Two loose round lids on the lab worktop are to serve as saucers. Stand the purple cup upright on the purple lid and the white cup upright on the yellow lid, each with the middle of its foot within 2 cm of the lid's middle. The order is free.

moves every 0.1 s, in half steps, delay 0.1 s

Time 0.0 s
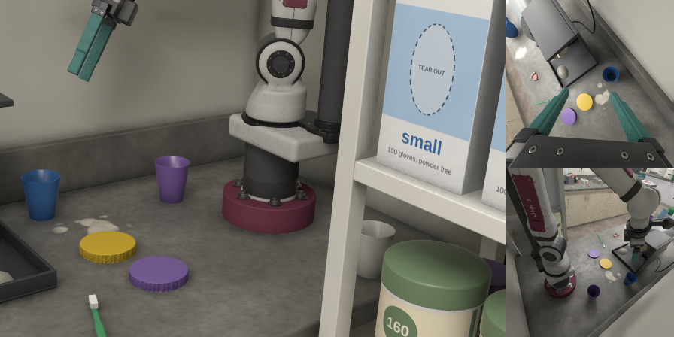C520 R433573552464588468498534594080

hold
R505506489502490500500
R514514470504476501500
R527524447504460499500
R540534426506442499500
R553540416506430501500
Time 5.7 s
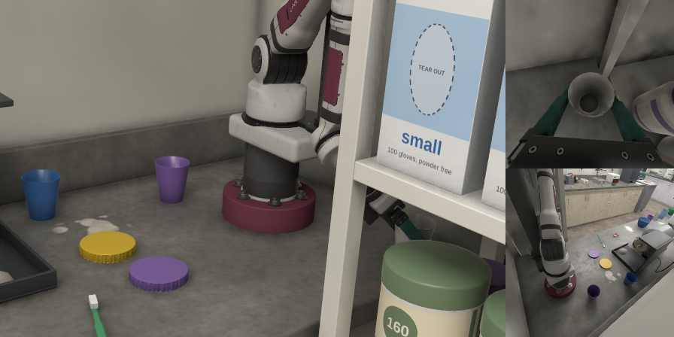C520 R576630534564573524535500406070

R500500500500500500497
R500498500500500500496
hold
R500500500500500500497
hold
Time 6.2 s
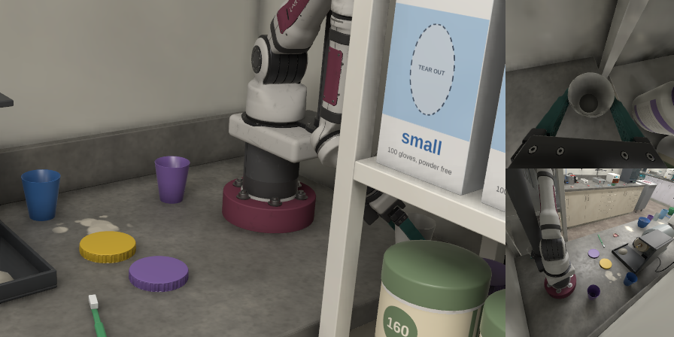C520 R576630534564573524534500406063

R500500500500500500497
hold
R500500500500500500497
hold
hold
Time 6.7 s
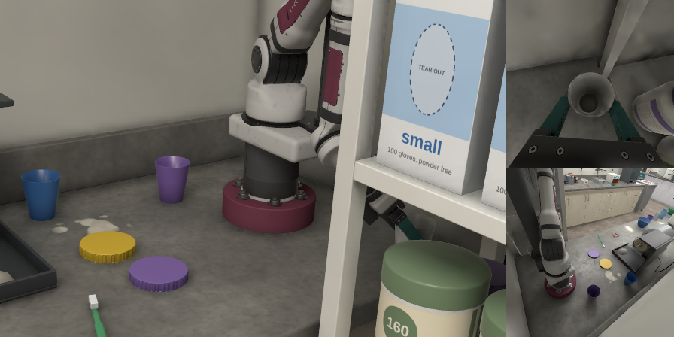C520 R576630534564573524534500406059

R500498500
R500488500
R500474500
R500458500
R500448500
R500456500
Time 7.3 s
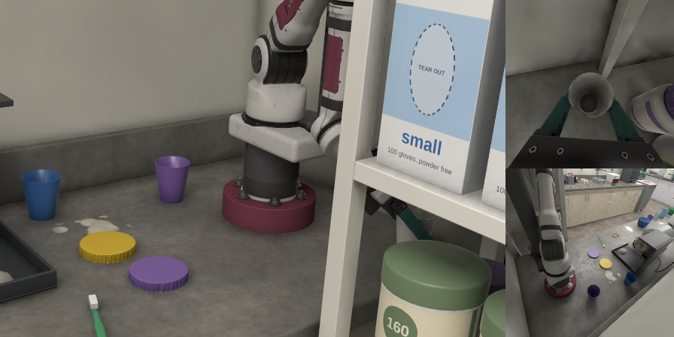C520 R576623534564573523534500406058

R502472500
R502486500
hold
hold
hold
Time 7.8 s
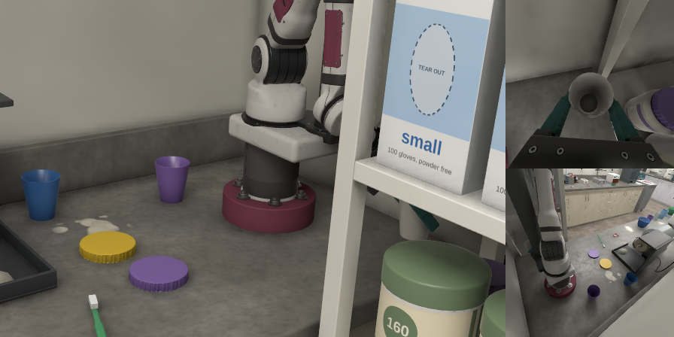C520 R576618534564573524534500406058

R484500486500504498500
R466498469500508500500
R446498451500514500500
R430500437500522500500
R421500427500528502500
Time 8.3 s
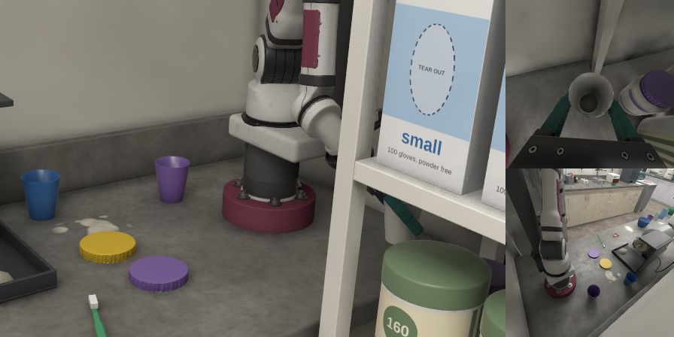C520 R567617525567572518527500404058

R417500425500532502500
R417500425500536502500
R417502425500538502500
R419502427499538504500
R420500431499538504500
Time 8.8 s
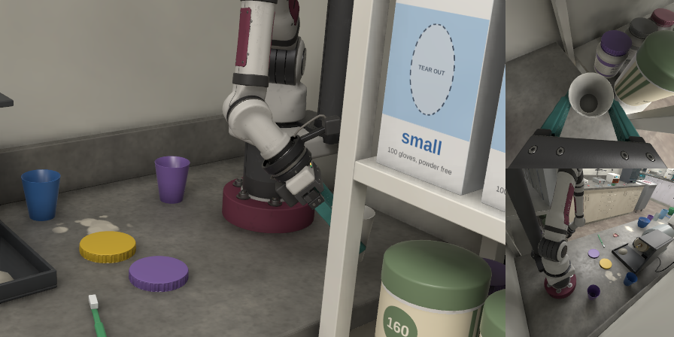C520 R542617504569572495491501400058

R419500439500538502500
R416500449498538502500
R413500459498538502500
R411498470500540502500
R409498484500540502500
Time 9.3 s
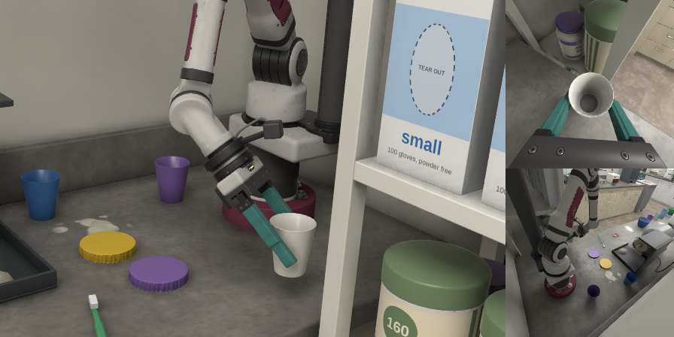C520 R519617492563572471457501410058

R408500496500538502500
R408500508502538502500
R409500521502538502500
R411500533500540502500
R414500543500540502500
